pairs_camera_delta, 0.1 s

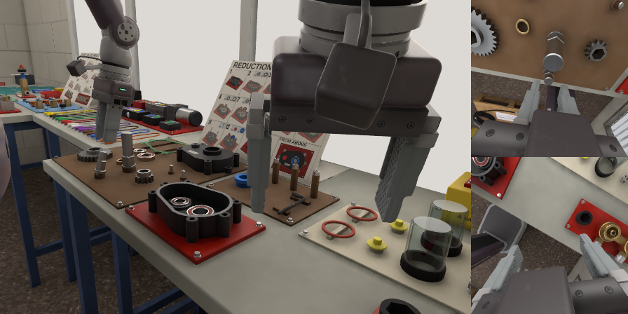R 72 32 274, 0 82 57, 99 6 -9, 94. L -291 -50 741, -20 96 17, 69 26 -67, 31. Base. Camera 1168, 3 -95 -30

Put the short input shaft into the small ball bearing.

R: position x=+0 y=+0 z=-1 | L: position x=-1 y=+0 z=+2 rotation rx=-0.2 ry=-0.2 rz=+0.6 | base forward=+0 left=+0 turn_left=+0.0
